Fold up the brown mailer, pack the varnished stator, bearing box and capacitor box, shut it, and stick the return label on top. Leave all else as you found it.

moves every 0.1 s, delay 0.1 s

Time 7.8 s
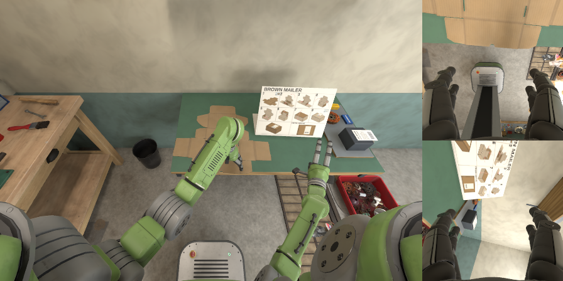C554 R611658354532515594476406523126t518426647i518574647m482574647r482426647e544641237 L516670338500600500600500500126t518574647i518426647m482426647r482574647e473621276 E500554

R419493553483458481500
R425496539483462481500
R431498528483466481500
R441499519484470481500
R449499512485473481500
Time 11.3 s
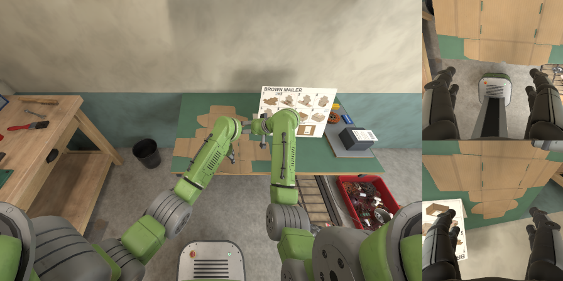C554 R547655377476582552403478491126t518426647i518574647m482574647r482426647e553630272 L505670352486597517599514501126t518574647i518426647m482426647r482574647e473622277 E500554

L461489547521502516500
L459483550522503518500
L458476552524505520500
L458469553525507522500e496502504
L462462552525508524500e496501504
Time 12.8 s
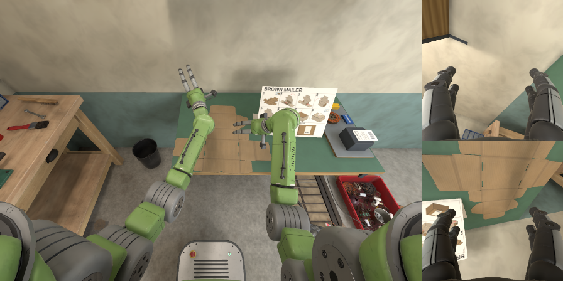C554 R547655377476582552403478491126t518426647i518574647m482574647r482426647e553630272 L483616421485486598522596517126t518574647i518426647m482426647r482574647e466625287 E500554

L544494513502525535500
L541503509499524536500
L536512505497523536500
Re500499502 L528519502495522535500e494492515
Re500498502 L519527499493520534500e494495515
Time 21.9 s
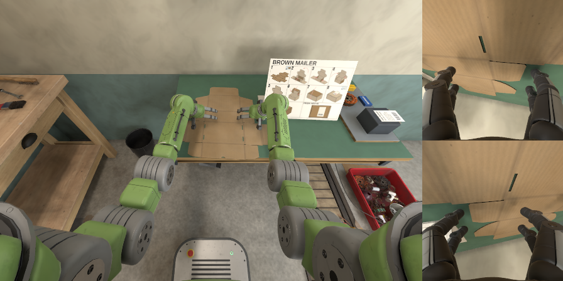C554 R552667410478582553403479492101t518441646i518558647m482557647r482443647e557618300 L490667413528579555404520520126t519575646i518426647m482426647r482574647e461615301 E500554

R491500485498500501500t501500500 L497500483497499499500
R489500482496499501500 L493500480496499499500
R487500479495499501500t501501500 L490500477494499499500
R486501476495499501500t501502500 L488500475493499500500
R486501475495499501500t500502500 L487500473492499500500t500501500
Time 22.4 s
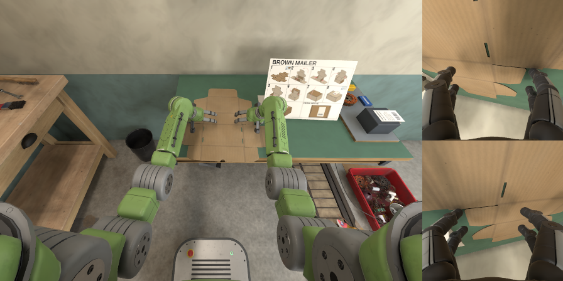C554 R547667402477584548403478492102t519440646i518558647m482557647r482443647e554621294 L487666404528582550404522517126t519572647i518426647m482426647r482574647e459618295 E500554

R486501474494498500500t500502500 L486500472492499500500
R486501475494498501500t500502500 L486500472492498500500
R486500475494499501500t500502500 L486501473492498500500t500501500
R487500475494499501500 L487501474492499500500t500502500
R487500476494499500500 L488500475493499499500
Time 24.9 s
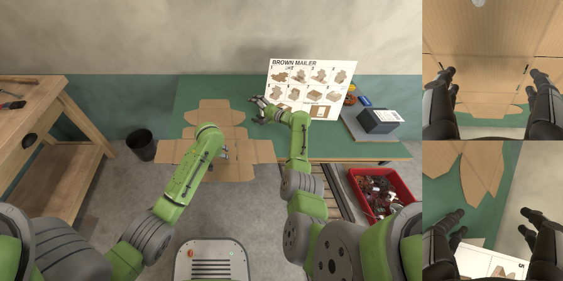C554 R557657413446541574469409528100t518442647i518558647m482558647r482442647e567622294 L503664345500594533400500500126t518574646i518426647m482426647r482574647e462621261 E500554

R499500499 L501501498
hold
L500501499
R502501501 L503504500
R505502503 L506509501
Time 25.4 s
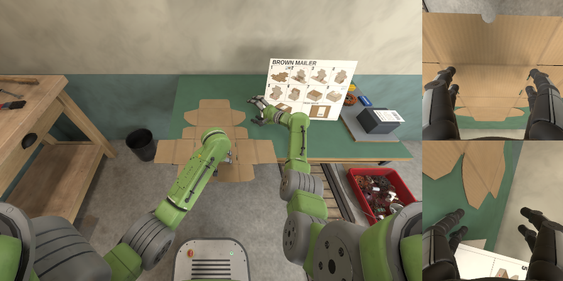C554 R557658413446541574469409528100t518442647i518558647m482558647r482442647e567622294 L504665344500595532400500500126t518574646i518426647m482426647r482574647e463621261 E500554

R506503503 L507511502
R504502502500499500500 L505510502500499500500
R501500501 L502510500
R498498501 L500509499
R496499500 L499509498
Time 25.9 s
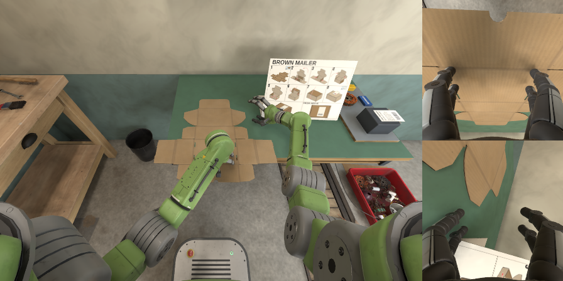C554 R559659415445541573469409527100t518442647i518558647m482558647r482442647e568620297 L507670345499595532400499499126t518574646i518426647m482426647r482574647e464622262 E500554

R495499500 L499508498
R491499501 L499507498
R486499504 L499504499
R479499506
R474499508
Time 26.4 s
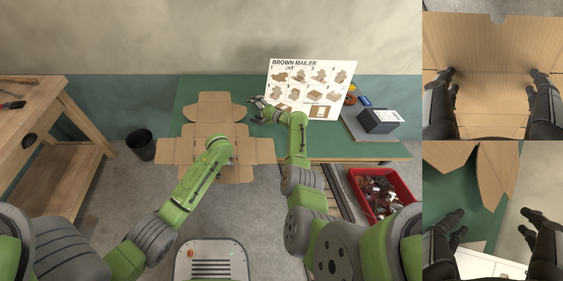C554 R554659416445541573469409527100t518442647i518558647m482558647r482442647e566620298 L507673345499595532400500499126t518574646i518425646m482426647r482574647e464623262 E500554

R472499508 Lt501499501
R473498508
R478499506 Li500501501
R485499504
R493499501 L500499499i500502501
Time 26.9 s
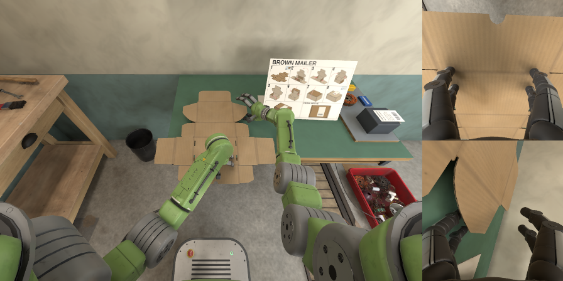C554 R542659421445541573469409527100t518442647i518558647m482558647r482442647e561620300 L507673345499595532400500499126t519574647i518425646m482426647r482574647e464623262 E500554

L500496499
L500491499
L499487500i500502500
Rt500500499 L498487504498500500500i500501500
L496490509494500500500i500499499
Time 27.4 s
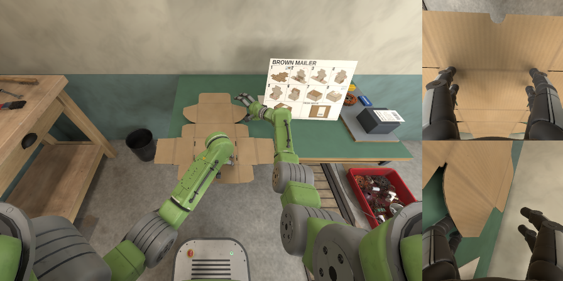C554 R541659421445541573469409527100t518442647i518558647m482558647r482442647e561620300 L507670345499595532400500499126t519574647i518428647m482426647r482574647e464622263 E500554

L493494520490500500500t499500499
L489496531487500499500
L488497533485500499500
L490498527486500500500
L494503515490500500500
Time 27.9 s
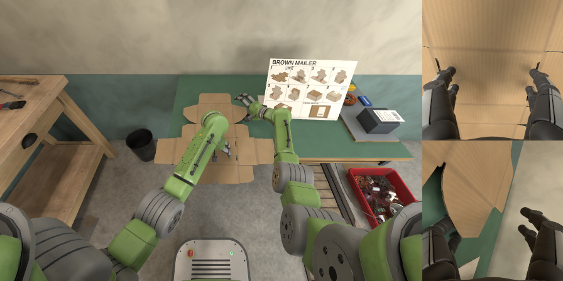C554 R541659421445541573469409528100t518442646i518558647m482558647r482442647e561620300 L503668357500599511400500499126t518574646i518426646m482426647r482574647e470612282 E500554

L497509505493500500500
Rt500500501 L499513499495500500500
R498498498 L499512499496500500500
R496498498503498501500 L499508499
R493498497505495503500t500502500
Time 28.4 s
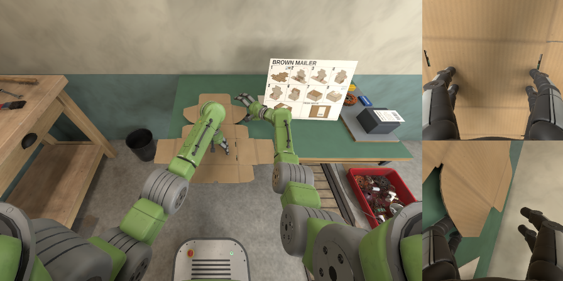C554 R541659421445541573469409527101t518441647i518558647m482558647r482442647e561620300 L502672360500600500400500499126t518574646i518426646m482425646r482574646e471610289 E500554

R489497494507493504500 L499503498
R485496492507493504500
R482495490507493504500 Lt501500501i500500501
R481494489507494504500
R483493488507494504500 Lr500498501
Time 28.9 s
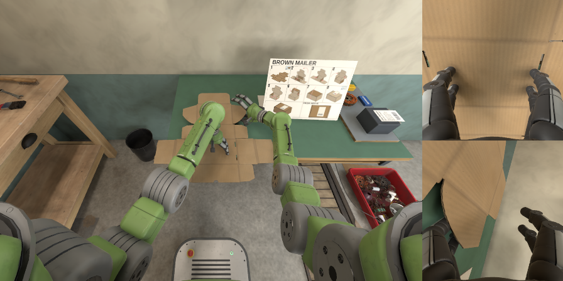C554 R535657417435528570472405512100t518441646i518558647m482558647r482442647e561623299 L502672360500600500400500499126t519574647i518426647m482426646r482575646e471610289 E500554

R485492487507493504500
R490486488509490500500t500502501 Lm500501501
R493481487511488496500
R495476486513486494500
R496474484514486494500t500502500 Lr500497501
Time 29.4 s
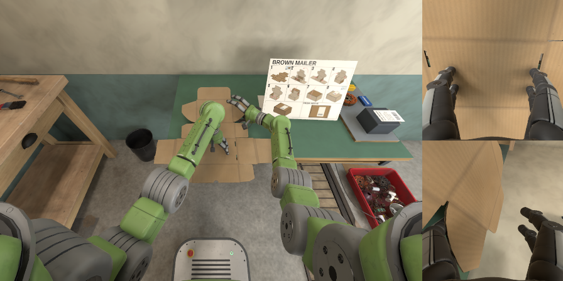C554 R529651411424518562472404492100t518442647i518558647m482558647r482442647e561624298 L502672360500600501400500499126t519574647i518426647m482426647r482575646e471610289 E500554

R497474482515486493500t500502500
R498478478515485492500
R498479475516484491500
R498481474515485492500 Lt499500500m500502500
R498488482510490495500 Lr500496502
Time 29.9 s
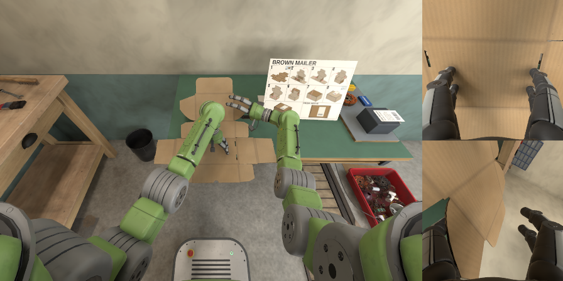C554 R527640400412514546466415459100t518442647i518558647m482558647r482442647e564624296 L502672360500600501400500499126t519574647i518426647m482426647r482575646e471610289 E500554

hold
Rt500503500
Lr500495502
R498498497500499499500
R498494488506494496500r500501500 L499505497502501500500
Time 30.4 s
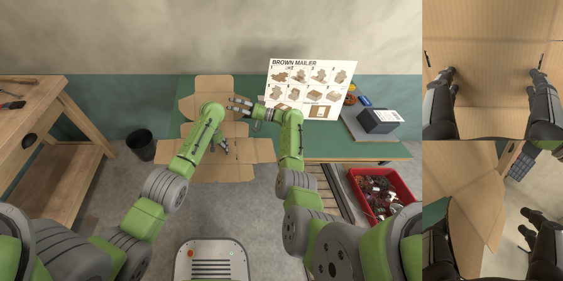C554 R527638397410513541466419452100t518441647i518558647m482558647r482442647e564624296 L502672360500600501400500498126t518574647i518426647m482426646r482575646e471610289 E500554

R498490477511489494500 L499505497505501500500r500494502
R498490470514486492500 L499504496507501501500i500500499
R499494468515485492500t501503500 L499503496508501500500m500502501
R500497466516484493500 L499503496508501500500
R501499464516484494500 L499503496509501500500t501500499r500495502
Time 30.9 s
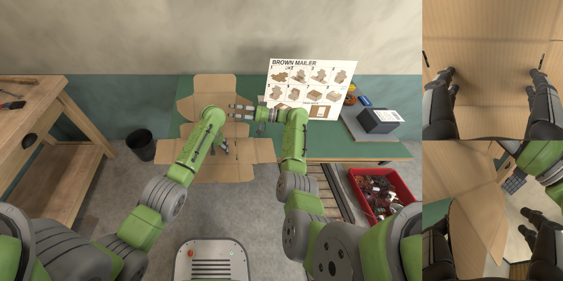C554 R527635384405516526470435430100t518442646i518558647m482558647r482442647e565625293 L502672360500599512400500499126t518574647i518425646m482426646r482574647e469615282 E500554

R501500465516485494500 L499503496511500500500
R501502467515486495500 L498503495513500500500i500501501
R501504471514488496500t500502501 L499503494515500500500i500502501m500501501
R501508473514490498500 L499503493518500500500t500499501m500499500r500499500
R501511475513492498500 L499504493519500500500r500502499
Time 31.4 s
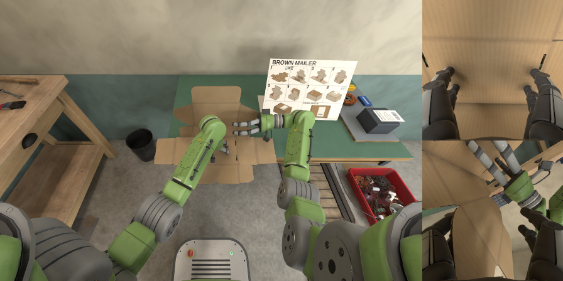C554 R528636368402520509484460410100t518442647i518558647m482558647r482442647e565628288 L502671359500595533400500499126t518575646i518425646m482427647r482570648e465622269 E500554

R501513476513492498500 L498504493519500500500i500503502r500504499
R501513477513493498500 L498504493519500500500t501497502r500504499
R501514479512494499500 L498504493520500501500t501497501
R500516479511494499500 L498504493520500500500
R500517480512495499500 L499504493519500500500i500504502
